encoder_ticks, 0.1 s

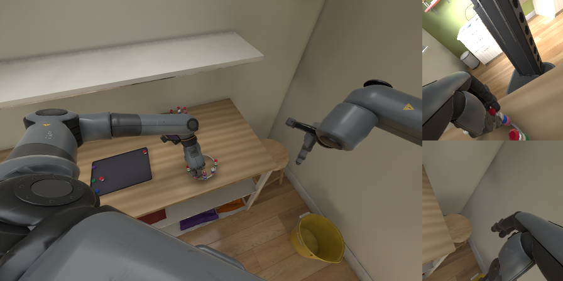R joints 70 71 -65 118 -125 81 -98, 519 -144 1074, 0 0 -100, 96 -28 0, 96, tips 17 -13 122, 29 106 123, 6 107 125, -18 107 121. L joints 40 67 -64 105 108 -71 -98, 410 221 862, 1 0 -100, 66 75 1, 6, tips 16 -35 124, 24 -58 124, 6 -56 124, -14 -43 56. Torso joints 751. Camera 120 28 1500, 58 23 -78, 36 -93 0
2844,2851,1304,3396,624,2971,938,96,17,-13,122,29,106,123,6,107,125,-18,107,121,2508,2808,1315,3238,3274,1238,937,6,16,-35,124,24,-58,124,6,-56,124,-14,-43,56,751

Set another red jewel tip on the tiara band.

2844,2850,1303,3394,624,2971,937,96,17,-13,122,29,106,124,6,107,125,-18,107,121,2508,2806,1314,3236,3273,1237,936,3,16,-34,124,24,-58,123,6,-56,123,-14,-43,56,751
